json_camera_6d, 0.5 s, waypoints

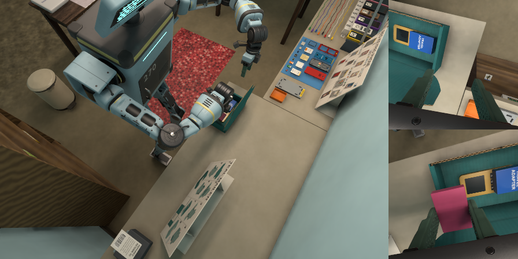R 131 -79 1127, 2 40 92, 57 -75 32, 44. L 275 -309 1141, -5 58 82, 56 -66 50, 59. Base. Camera 1120, -3 -40 -92
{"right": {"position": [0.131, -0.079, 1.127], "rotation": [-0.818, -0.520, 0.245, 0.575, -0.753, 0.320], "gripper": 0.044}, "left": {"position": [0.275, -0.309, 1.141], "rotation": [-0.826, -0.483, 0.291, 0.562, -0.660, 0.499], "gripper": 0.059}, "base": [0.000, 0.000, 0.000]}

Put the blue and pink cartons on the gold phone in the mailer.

{"right": {"position": [0.131, -0.078, 1.127], "rotation": [-0.818, -0.520, 0.245, 0.575, -0.753, 0.320], "gripper": 0.034}, "left": {"position": [0.274, -0.308, 1.141], "rotation": [-0.826, -0.483, 0.291, 0.562, -0.659, 0.500], "gripper": 0.059}, "base": [0.001, 0.044, -0.014]}
